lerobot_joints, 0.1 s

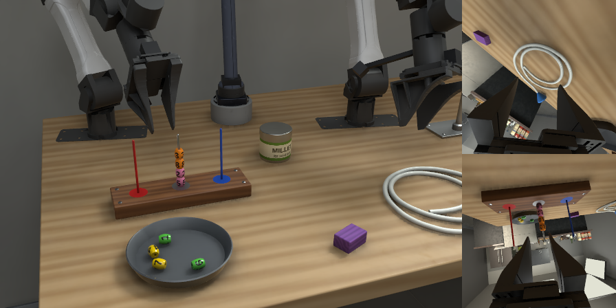R joints 36 -36 145 18 102 7, 308 -156 920, 76 30 -58, -38 93 -1, 36. L joints -9 -25 131 42 85 35, 323 300 910, 54 -1 -84, -56 74 -37, 75. Camera 1150 -116 1277, -89 9 -45, 10 99 -1
{"right_j1.pos": 36.1, "right_j2.pos": -36.2, "right_j3.pos": 144.7, "right_j4.pos": 17.6, "right_j5.pos": 101.8, "right_j6.pos": 7.4, "right_grip.pos": 48, "left_j1.pos": -8.8, "left_j2.pos": -24.6, "left_j3.pos": 130.9, "left_j4.pos": 41.6, "left_j5.pos": 84.7, "left_j6.pos": 34.5, "left_grip.pos": 100}

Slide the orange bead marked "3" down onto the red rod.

{"right_j1.pos": 39.9, "right_j2.pos": -35.9, "right_j3.pos": 145.7, "right_j4.pos": 15.2, "right_j5.pos": 104.7, "right_j6.pos": 7.1, "right_grip.pos": 48, "left_j1.pos": -8.8, "left_j2.pos": -24.6, "left_j3.pos": 130.9, "left_j4.pos": 41.6, "left_j5.pos": 84.7, "left_j6.pos": 34.5, "left_grip.pos": 100}
